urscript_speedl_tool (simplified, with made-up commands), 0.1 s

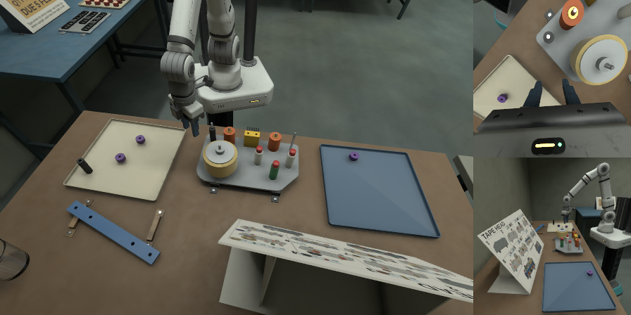R -142 564 548, 1 100 0, 71 -1 -71, 40. Base. Camera 721, 1 79 61, 100 -2 0

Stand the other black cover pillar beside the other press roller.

speedl(in_tool([-0.198, -0.100, 0.012, -0.04, -0.03, 0.66]), a=5)
rq_move(163)
set_base([0.000, 0.000, 0.00])
